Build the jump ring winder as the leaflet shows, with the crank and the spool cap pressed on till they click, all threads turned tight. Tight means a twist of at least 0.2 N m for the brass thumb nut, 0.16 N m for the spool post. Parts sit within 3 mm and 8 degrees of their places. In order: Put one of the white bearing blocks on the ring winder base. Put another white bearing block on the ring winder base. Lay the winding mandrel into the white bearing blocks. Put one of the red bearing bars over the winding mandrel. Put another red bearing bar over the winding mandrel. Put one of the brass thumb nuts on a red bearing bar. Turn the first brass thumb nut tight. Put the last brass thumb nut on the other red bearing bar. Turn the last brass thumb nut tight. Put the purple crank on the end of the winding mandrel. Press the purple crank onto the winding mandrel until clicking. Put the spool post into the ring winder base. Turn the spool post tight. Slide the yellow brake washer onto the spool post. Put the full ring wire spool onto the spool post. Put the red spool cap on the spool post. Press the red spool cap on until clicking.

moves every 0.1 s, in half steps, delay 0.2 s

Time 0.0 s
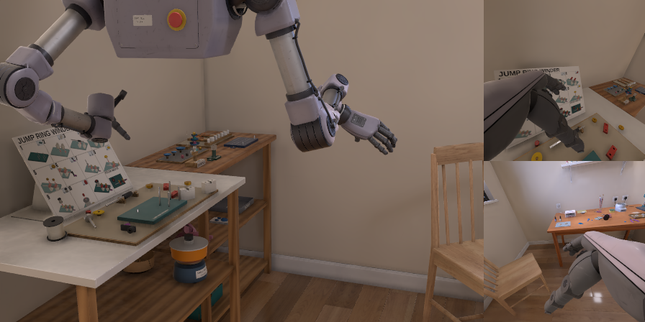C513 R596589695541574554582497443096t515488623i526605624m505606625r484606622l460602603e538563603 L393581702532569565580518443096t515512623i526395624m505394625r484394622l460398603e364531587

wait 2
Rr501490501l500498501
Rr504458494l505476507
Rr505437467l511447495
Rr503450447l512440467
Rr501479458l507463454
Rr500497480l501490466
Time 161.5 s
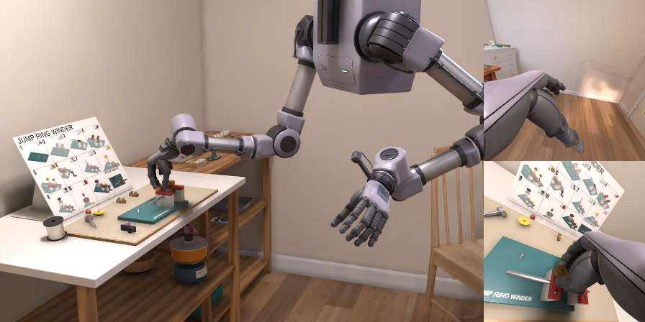C513 R426626708500600500429500570016t514528624i522561626m505559625r488542556l472539552e525591706 L550609558430569482492518598096t515512623i526395624m505394625r484394622l460398603e656559610

R499500494500620500500
R496500495501620498500
R496500495501612498500
R498498496501572498500
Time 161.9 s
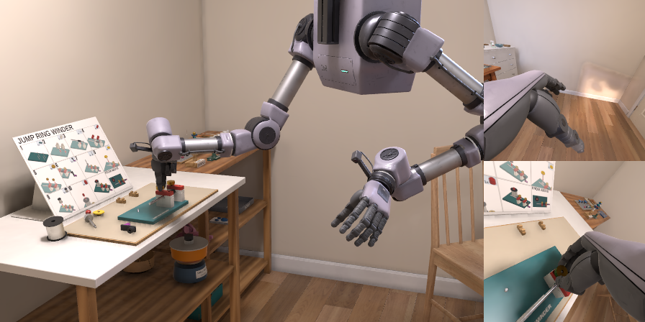C513 R427627708499600500505500600016t513529624i522561626m505559625r488543556l472540551e509582696 L550609558430569482492517598096t515512623i526395624m505394625r484394622l460398603e656559610

R497498498500530500500
hold
hold
R497498498498498499500t505518495i499487496m500492497
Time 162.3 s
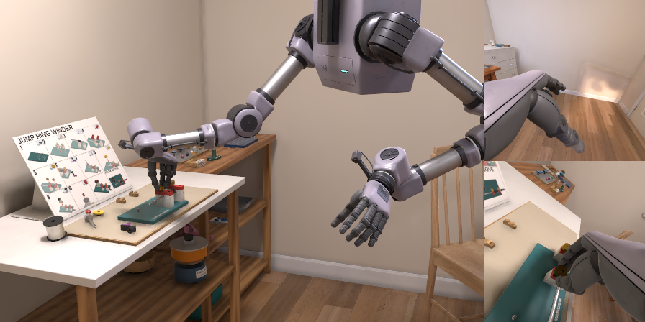C513 R427627708500600501547499588016t513529624i522561626m505559625r488543556l472540551e495572694 L550609558430569482492518598096t515512623i526395624m505394625r484394622l460398603e657559609

R497496498498494499500t502506499i500495499m500497499
R495496497500488500500t500499500i500501500m500501500
R495496497500476500500
R495496497499440502500m500501499
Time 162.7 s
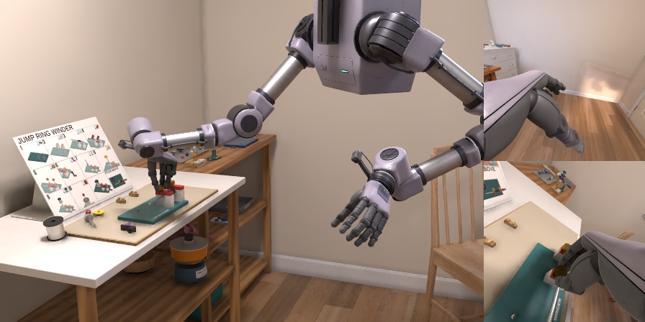C513 R427626708500600500544500590018t514528624i522562626m505560625r488543556l472540551e496572694 L550609558430569482492518598096t515512623i526395624m505394625r484394622l460398603e656559609

R494496498497404501500t500499500i500500499m500500499
R497496498498382499500t500497500i500501499m500501499
R495496497500380500500t500494500i501507499m500507499r500499503l500499502
R498498496499380502500t501495500i501508499m500508499r500498506l501498505
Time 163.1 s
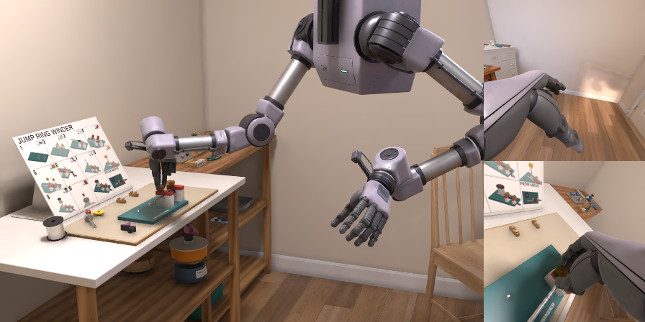C513 R426626708500600499497501600022t514527624i522564626m505563625r488543556l472540551e505579695 L550609558430569482492517598096t515512623i526395624m505394625r484394622l460398603e656559610

R501502498500380500500t501498500i500505500r500497507l501498506
R503502499502380501500t501501500i500501500m500502500r500498506l500499505
R502500501499380502500m500499500r500499504l500500504
R502500501499380502500i500499500m500499501
